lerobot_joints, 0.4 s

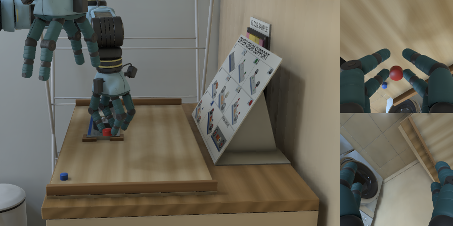R joints 119 -8 -120 32 -47 99 125, 570 -19 305, 0 0 -100, 0 100 0, 112, tips 19 -66 131, 19 66 131, -19 66 131, -19 -66 131. L joints 87 53 -89 102 -95 91 45, 484 237 108, 1 5 -100, 100 -9 1, 17, tips 19 16 131, 19 -17 131, -19 -18 132, -19 18 132. Torso joints 736. Base. Camera 1146 -657 473, -47 83 -29, 87 50 1
{"right_j1.pos": 119.2, "right_j2.pos": -7.9, "right_j3.pos": -120.0, "right_j4.pos": 31.8, "right_j5.pos": -47.0, "right_j6.pos": 98.7, "right_j7.pos": 125.1, "right_grip.pos": 100, "right_thumb_x.pos": 18.6, "right_thumb_y.pos": -65.9, "right_thumb_z.pos": 131.1, "right_index_x.pos": 18.6, "right_index_y.pos": 65.7, "right_index_z.pos": 131.2, "right_middle_x.pos": -18.6, "right_middle_y.pos": 65.7, "right_middle_z.pos": 131.2, "right_ring_x.pos": -18.6, "right_ring_y.pos": -65.7, "right_ring_z.pos": 131.2, "left_j1.pos": 87.4, "left_j2.pos": 52.7, "left_j3.pos": -89.2, "left_j4.pos": 102.4, "left_j5.pos": -94.6, "left_j6.pos": 90.8, "left_j7.pos": 44.8, "left_grip.pos": 15, "left_thumb_x.pos": 18.9, "left_thumb_y.pos": 16.2, "left_thumb_z.pos": 131.4, "left_index_x.pos": 18.6, "left_index_y.pos": -16.5, "left_index_z.pos": 131.1, "left_middle_x.pos": -18.6, "left_middle_y.pos": -18.2, "left_middle_z.pos": 131.9, "left_ring_x.pos": -18.6, "left_ring_y.pos": 17.9, "left_ring_z.pos": 131.7, "t1.pos": 735.5, "forward.pos": 0.0, "left.pos": 0.0, "turn_left.pos": 0.0}

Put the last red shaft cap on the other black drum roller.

{"right_j1.pos": 119.2, "right_j2.pos": -7.8, "right_j3.pos": -120.0, "right_j4.pos": 31.8, "right_j5.pos": -47.0, "right_j6.pos": 98.6, "right_j7.pos": 125.1, "right_grip.pos": 100, "right_thumb_x.pos": 18.6, "right_thumb_y.pos": -65.8, "right_thumb_z.pos": 131.2, "right_index_x.pos": 18.6, "right_index_y.pos": 65.7, "right_index_z.pos": 131.2, "right_middle_x.pos": -18.6, "right_middle_y.pos": 65.7, "right_middle_z.pos": 131.2, "right_ring_x.pos": -18.6, "right_ring_y.pos": -65.7, "right_ring_z.pos": 131.2, "left_j1.pos": 86.1, "left_j2.pos": 76.4, "left_j3.pos": -88.5, "left_j4.pos": 118.9, "left_j5.pos": -94.6, "left_j6.pos": 90.4, "left_j7.pos": 37.7, "left_grip.pos": 15, "left_thumb_x.pos": 18.9, "left_thumb_y.pos": 16.4, "left_thumb_z.pos": 131.4, "left_index_x.pos": 18.6, "left_index_y.pos": -16.9, "left_index_z.pos": 131.2, "left_middle_x.pos": -18.6, "left_middle_y.pos": -12.3, "left_middle_z.pos": 130.2, "left_ring_x.pos": -18.6, "left_ring_y.pos": 11.9, "left_ring_z.pos": 129.6, "t1.pos": 735.6, "forward.pos": 0.0, "left.pos": -0.1, "turn_left.pos": 0.0}
